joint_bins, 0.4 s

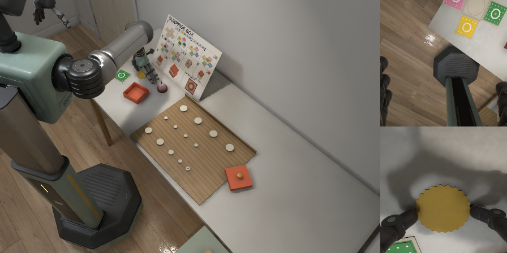R joints 85 12 -125 60 -55 13 -103, 616 -141 11, 0 1 -100, -40 -92 -1, 61, tips 0 -40 138, 23 102 129, 0 38 139, -23 103 129. L joints 131 39 -108 118 -84 32 -104, 448 184 396, 0 0 -100, 0 -100 0, 126, tips 0 76 145, 23 -74 147, 0 -74 147, -23 -74 147. Torso joints 808. Base. Camera -494 -779 1252, 55 17 -82, 31 -95 1

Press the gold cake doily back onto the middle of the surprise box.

125 124 126 120 128 132 125 123 128 128 128 128 128 128 128 128 128 128 128 128 127 127 127 126 128 128 127 255 128 128 128 128 128 128 128 128 128 128 128 128 128 128 128 128
